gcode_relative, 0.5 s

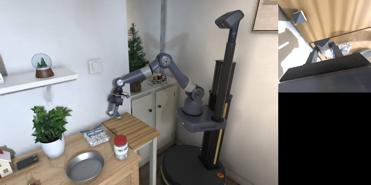R 699 53 101, 32 20 -93, -53 85 0, 47. Base. Camera 667 1070 648, -15 -92 -37, -99 17 -2

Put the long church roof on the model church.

G91 G1 X-19.5 Y-7.2 Z32.0 A-0.3 B0.2 C0.0 S36.9
